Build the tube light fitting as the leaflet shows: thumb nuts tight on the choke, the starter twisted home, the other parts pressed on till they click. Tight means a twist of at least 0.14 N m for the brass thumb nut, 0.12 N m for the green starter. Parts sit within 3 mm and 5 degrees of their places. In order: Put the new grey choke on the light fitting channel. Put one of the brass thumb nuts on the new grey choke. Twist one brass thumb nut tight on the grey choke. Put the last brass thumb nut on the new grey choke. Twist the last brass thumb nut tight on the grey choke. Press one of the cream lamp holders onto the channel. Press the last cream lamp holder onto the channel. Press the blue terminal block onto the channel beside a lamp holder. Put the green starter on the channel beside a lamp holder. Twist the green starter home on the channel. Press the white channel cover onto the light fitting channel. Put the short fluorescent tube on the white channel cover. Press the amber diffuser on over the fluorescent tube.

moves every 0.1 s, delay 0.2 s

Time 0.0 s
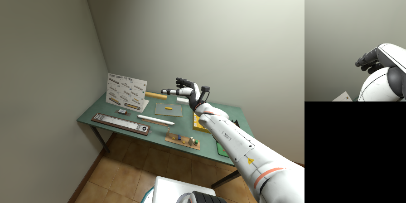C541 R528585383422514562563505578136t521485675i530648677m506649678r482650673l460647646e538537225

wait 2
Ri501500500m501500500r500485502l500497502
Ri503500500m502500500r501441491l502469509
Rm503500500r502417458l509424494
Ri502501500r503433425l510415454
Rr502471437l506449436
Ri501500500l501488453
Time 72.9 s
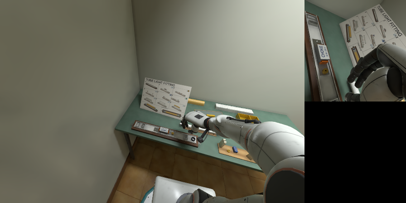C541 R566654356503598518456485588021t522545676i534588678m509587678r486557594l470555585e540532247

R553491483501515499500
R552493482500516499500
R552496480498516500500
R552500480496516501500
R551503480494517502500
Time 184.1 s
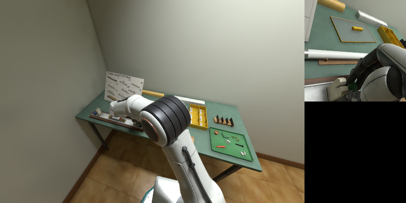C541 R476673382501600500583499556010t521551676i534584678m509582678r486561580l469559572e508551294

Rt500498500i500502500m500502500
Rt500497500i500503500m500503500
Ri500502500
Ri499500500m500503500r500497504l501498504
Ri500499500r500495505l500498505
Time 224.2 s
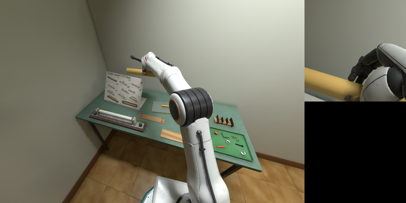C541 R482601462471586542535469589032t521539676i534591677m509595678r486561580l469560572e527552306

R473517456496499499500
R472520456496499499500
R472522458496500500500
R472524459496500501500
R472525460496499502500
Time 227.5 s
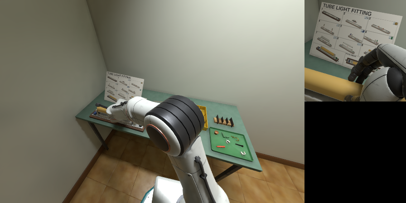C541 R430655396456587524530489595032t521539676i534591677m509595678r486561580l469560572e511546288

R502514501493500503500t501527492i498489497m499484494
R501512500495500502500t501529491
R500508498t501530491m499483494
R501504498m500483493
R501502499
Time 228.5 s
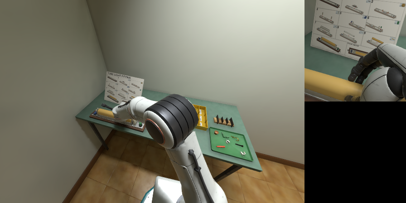C541 R430664397451586515529500596032t521539676i533590677m509594678r486561580l469560572e510549292

R501502497507501498500t503530491i499493498m500487495
R501503496508501498500t503529492i499495499m500488496
R500503496506500498500
R500503497504500499500
R500503497503500499500t502526493
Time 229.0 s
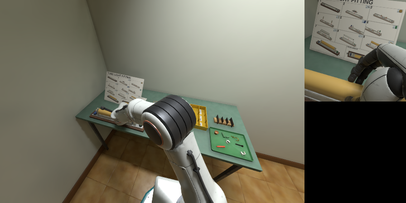C541 R430664397453585523529490595032t520537677i533589677m509593677r486561580l469560572e509549292

Rt502524493m499488495
hold
Rt501522494
Rt501524493m499486495
R500503499t502526492i498491497m499485494
R500506499
R500509499
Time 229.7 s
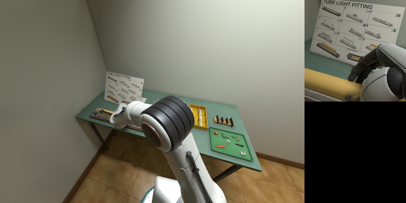C541 R430664396454585527529486595032t521539676i533591677m509595678r486561580l469560572e508549291

R501512499t502529491i499489497m500484494
R501514499t502532489i498487496m499482493
R500514499t503535488i498485496
Rt503536488
Rt503537487i498485495m499481493
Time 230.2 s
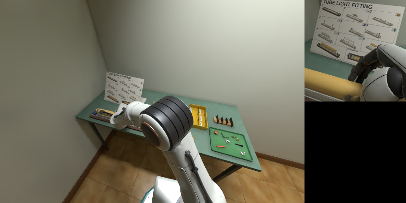C541 R429665397454584527529485595032t522539676i533591677m509594677r486561580l469560572e507550292

hold
R500512500t503536488
R500504500m499482494
R500496499
R500495499t503534488i498486496
Rt503532489i498487496m500482493
R501496500t504530490i498488497m500483494
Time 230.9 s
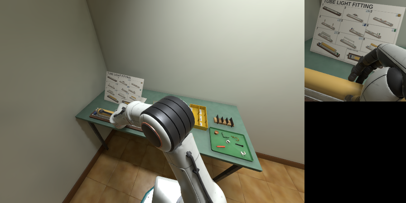C541 R430664396455585527529486595032t521540676i533591677m508595678r486561580l469560572e508549291

Rt504529491i498489497m500484494
Rt503522494i499492498m500488496
R501498499t501508498i500497499m500496499
R501497499t500500499i500501500m500501500
R501480499t500499500i500502500m500501500
R501460499t500499500i500502500m500502500
R501451499t500495500i500505500m500504500r500499502l500499502
R501455499t500491501i500511501m500509500r500499505l501497504
R501474498r500498505l501497508
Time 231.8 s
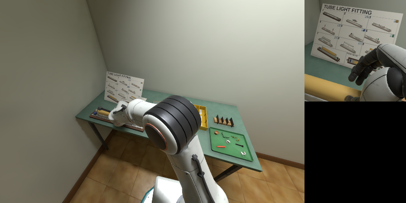C541 R430653396454585527529485594036t521537676i533593677m509597678r486561580l469560572e513544285

R500490499i500507500r500498509l500499505
Rl500500503
Ri500501500r500499507l501500502
Rr500500503l501500502
R502499499r500500502l500500502
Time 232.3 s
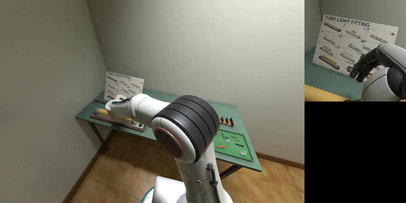C541 R429643396455585527529486595054t521529677i533604678m509605678r486558590l469557580e515543283

R502499499l500500502
hold
Rl501499502
hold
hold
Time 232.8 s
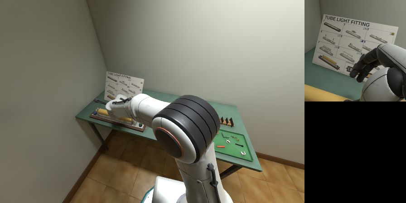C541 R430643396455585527529486595055t521528677i533604678m509605678r486557593l469557583e516542283

hold
hold
hold
hold
hold
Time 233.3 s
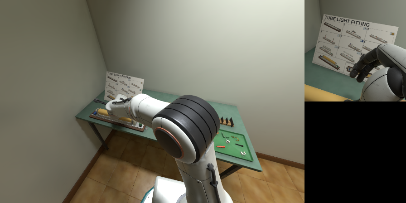C541 R430643396455585527529486595055t521528677i533604678m509605678r486557593l470556584e516542283

hold
hold
hold
R501499499
hold
hold
R501499499
done
